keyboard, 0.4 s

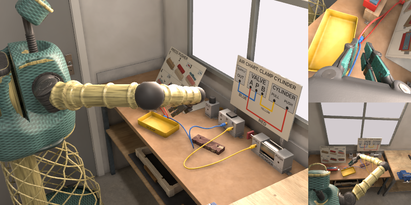R 66 1020 1689, -48 70 53, 74 0 67, 19. Camera 1109, -2 49 87, 100 5 0

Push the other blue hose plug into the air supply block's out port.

> d5 f7 s6
